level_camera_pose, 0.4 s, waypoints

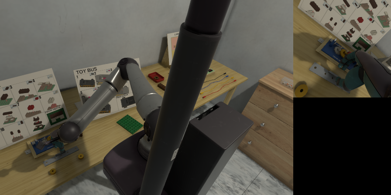R -292 812 589, 0 100 0, -66 0 75, 27, tips 15 26 124, 24 68 125, 6 68 126, -10 41 66, -21 39 59. Base. Camera 1621, 9 61 79, 99 -14 0
R427703397500600500434500575027t500500500i500500500m500500500r500500500l500500500 B500500500

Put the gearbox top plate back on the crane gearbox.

R427710397500600500434500575027l500500499
